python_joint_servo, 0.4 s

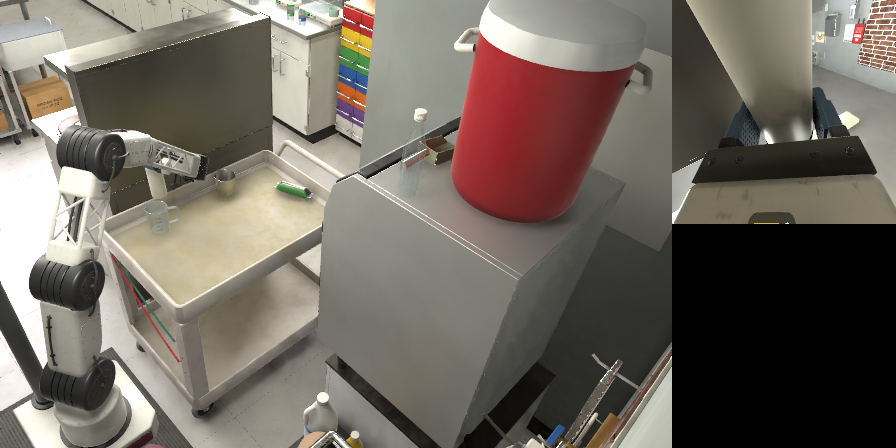R joints -31 15 15 101 90 87 -131, 621 574 1140, -47 88 -4, -88 -48 0, 62. Camera -148 -1132 2343, 56 52 -65, 72 -70 6
arm.servo_j([-0.534, 0.256, 0.268, 1.757, 1.563, 1.512, -2.283])
arm.gripper.move(0.062)

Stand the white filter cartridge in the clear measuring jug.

arm.servo_j([-0.570, 0.315, 0.307, 1.734, 1.614, 1.526, -2.357])
arm.gripper.move(0.052)
